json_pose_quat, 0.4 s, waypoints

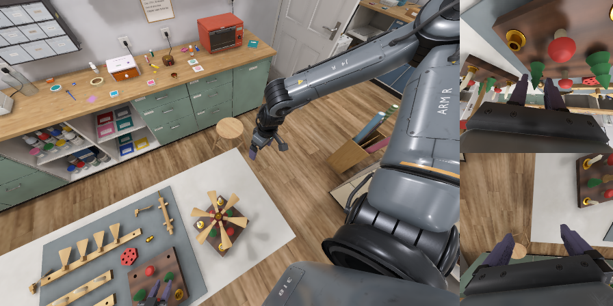R 370 -385 298, 0 0 -100, 0 100 0, 94. L 283 230 104, 44 -43 -79, 71 71 1, 34. Base. Camera 208 -47 862, 37 -35 -86, -69 -72 0
{"right": {"position": [0.370, -0.385, 0.298], "rotation": [0.000, 0.000, 1.000, 0.001], "gripper": 0.094}, "left": {"position": [0.283, 0.230, 0.104], "rotation": [0.300, 0.363, 0.874, -0.121], "gripper": 0.034}, "base": [0.000, 0.000, 0.000]}

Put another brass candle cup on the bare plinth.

{"right": {"position": [0.370, -0.385, 0.297]}, "left": {"position": [0.276, 0.251, 0.154], "rotation": [0.254, 0.447, 0.853, -0.092]}}
